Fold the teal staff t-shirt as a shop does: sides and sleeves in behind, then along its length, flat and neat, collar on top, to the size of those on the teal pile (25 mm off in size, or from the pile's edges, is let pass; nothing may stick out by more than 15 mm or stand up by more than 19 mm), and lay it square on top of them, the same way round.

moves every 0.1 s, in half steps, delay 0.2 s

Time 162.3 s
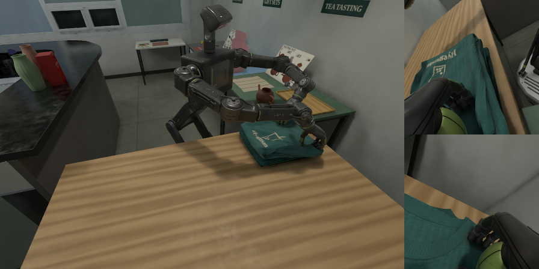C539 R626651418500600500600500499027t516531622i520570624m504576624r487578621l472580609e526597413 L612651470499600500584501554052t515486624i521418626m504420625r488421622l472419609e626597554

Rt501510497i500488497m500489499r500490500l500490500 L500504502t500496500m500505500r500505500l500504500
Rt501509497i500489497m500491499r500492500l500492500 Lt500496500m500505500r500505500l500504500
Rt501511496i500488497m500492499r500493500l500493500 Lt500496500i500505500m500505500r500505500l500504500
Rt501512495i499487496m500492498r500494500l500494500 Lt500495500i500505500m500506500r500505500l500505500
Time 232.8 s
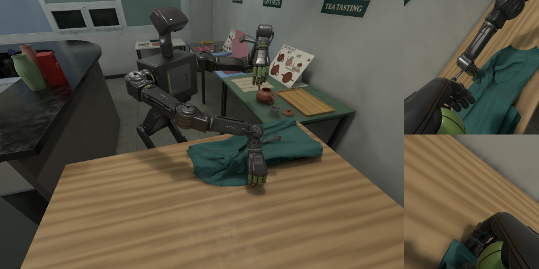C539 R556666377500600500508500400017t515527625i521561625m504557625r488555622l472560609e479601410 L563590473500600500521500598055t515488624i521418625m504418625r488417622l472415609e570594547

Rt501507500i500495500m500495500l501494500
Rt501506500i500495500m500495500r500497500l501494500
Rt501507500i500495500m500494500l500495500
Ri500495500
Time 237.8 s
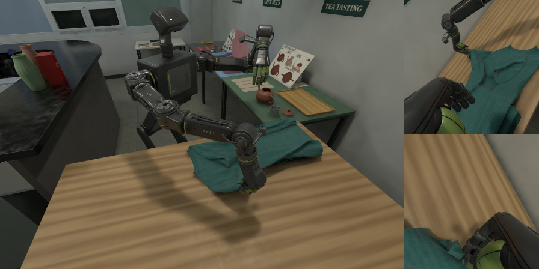C539 R537640353476594524566534433000t515538625i521551625m505550626r488547622l472549610e464588393 L563590472500600500521500598055t515488624i521418625m504418625r488417622l472415609e570594547

L471518465500506500500t500495500i500505500m500505500r500505500l500505500
L469520461500506500500t500496500i500504500m500504500r500504500l500504500
L466524457500506500500t500494499m500502499
L464526456500508500500t500498500m500501500
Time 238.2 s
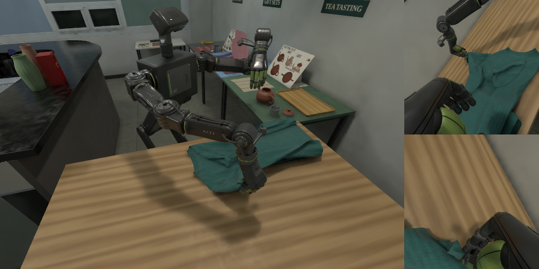C539 R537640353476594524566534433000t515538625i521551625m505550626r488547622l472549610e464588393 L558594465500600500525500597044t515483624i521424625m504424625r488423622l472422609e570597542

L461528452500508500500t500494499i500504499m500503499
L460530448498508500500t500501500i500501500m500501500
L460534446500508500500i500499500
L458536445500508500500m500499501
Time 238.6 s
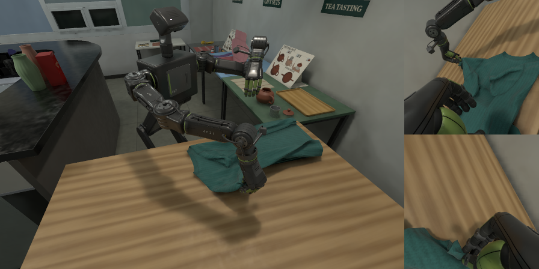C539 R537640353476594524566534433000t515538625i521551625m505550626r488547622l472549610e464588393 L550601454500600500530500595036t516478624i521427625m504427625r488425622l472423609e569600533

L457536443500510498500
L457538443498510498500t500501501
L459540442498510500500
L459540440500512500500
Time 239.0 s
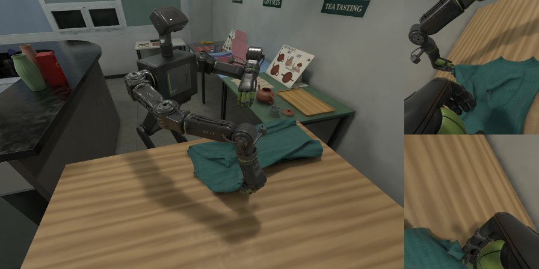C539 R537640353476594524566534433000t515538625i521551625m505550626r488547622l472549610e464588393 L541609441500600500537500593040t515481624i521425625m504426626r488425622l472423609e567604522

L456540437500512500500
L456540437498514500500
L456538437498514500500
L458540438500514500500
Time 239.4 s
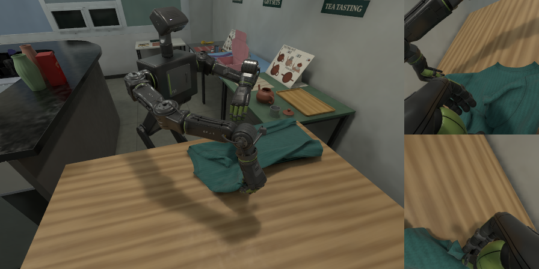C539 R537640353476594524566534433000t515538625i521551625m505550626r488547622l472549610e464588393 L532619427500600500546500589040t515481625i521425625m504426626r488425622l472423609e562608510

L461542442500514500500
L464542446498512500500
L469542453498508500500
L475544460498506500500
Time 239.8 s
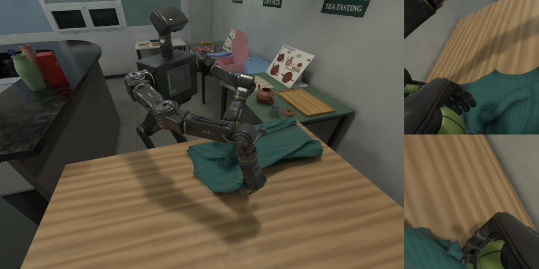C539 R536640353476594524566534433000t515538625i521551625m505550626r488547622l472549610e464588393 L524628414500600501555500584040t515481625i521425625m504426626r488425622l472423609e555611498

L480546467498504498500
L483548475
L486548480
L489550486
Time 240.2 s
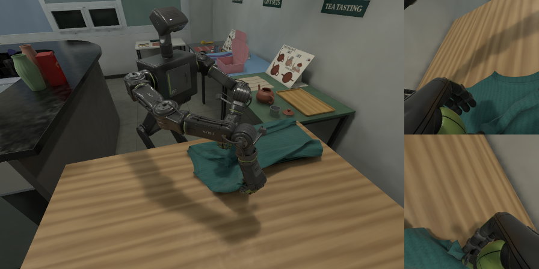C539 R536640353476594524566534433000t515538625i521551625m505550626r488547622l472549610e464588393 L519639406500600500558500582040t515481625i521425625m504426626r488425622l472423609e550615493

L492548489
L495540493
L497524496
hold
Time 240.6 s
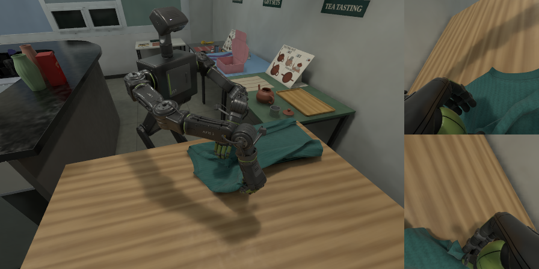C539 R536640353476594524566534433000t515538625i521551625m505550626r488547622l472549610e464588393 L517650402500600500558500582040t515481625i521425625m504426626r488425622l472423609e547620492

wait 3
L501498504
L501496506
L501496506
hold
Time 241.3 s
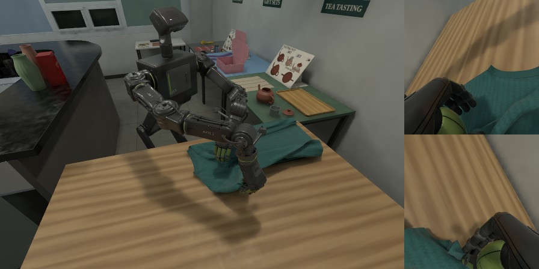C539 R536640353476594524566534433000t515538625i521551625m505550626r488547622l472549610e464588393 L517651402500600500558500582040t515481625i521425625m504426626r488425622l472423609e547620492

hold
L508504497502500500500
L517510491
L520516488504500497500
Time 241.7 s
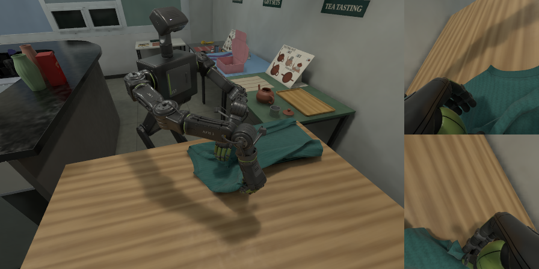C539 R536640353476594524566534433000t515538625i521551625m505550626r488547622l472549610e464588393 L518651402500600501558499582040t515481625i521425625m504426626r488425622l472423609e546620492

L518520489
L513524492502500498500
L509528496
L506532499
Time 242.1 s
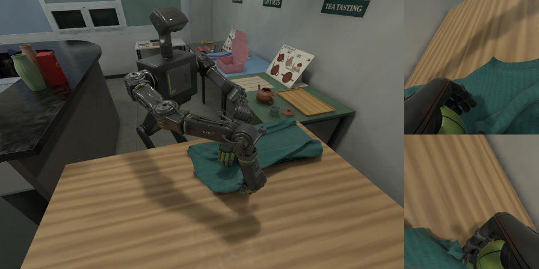C539 R536640353476594524566534433000t515538625i521551625m505550626r488547622l472549610e464588393 L522656399502600503557497582040t515481625i521425625m504426626r488425622l472423609e545620490

L502534502
L500532502
L500524502
L501514504
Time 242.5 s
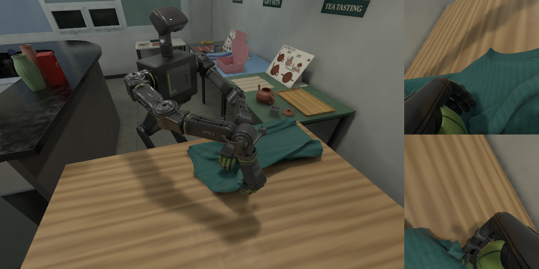C539 R536640353476594524566534433000t515538625i521551625m505550626r488547622l472549610e464588393 L523664399502600503557497582040t515481625i521425625m504426626r488425622l472423609e543623490

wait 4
Lt500500499
hold
hold
Lt499500500
hold
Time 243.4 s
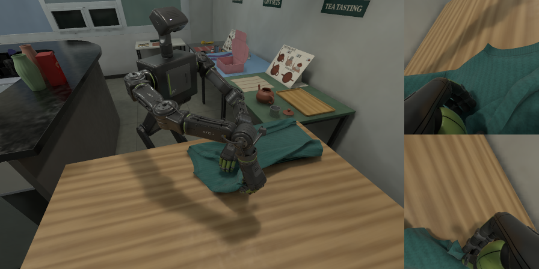C539 R536640353476594524566534433000t515538625i521551625m505550626r488547622l472549610e464588393 L523666399502600503557496582040t515481624i521425625m504426626r488425622l472423609e543623491

Lt500496500i500504500m500506499r500506500l500505500
L501498504
L501498506i500505500r500506500l500505500
L503498508t500497500i500504500m500504500r500506500l500505500
Li500504500m500504500r500506500l500505500
L501496506t500497500i500504500m500504500r500506500l500505500
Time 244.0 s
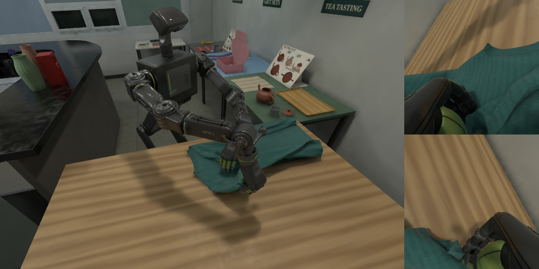C539 R536640353476594524566534433000t515538625i521551625m505550626r488547622l472549610e464588393 L524666400502600503557496582032t515478624i521430625m504431625r488431622l472429609e543624491

L503496508t500497500i500504500m500504500r500506499l500505500
L503498508t500497500i500504500m500504500r500506499l500505500
L503498508t500497500i500505500m500504500r500506500l501505500
L503498508t500497500i500505500m500504500l501505500e507494503
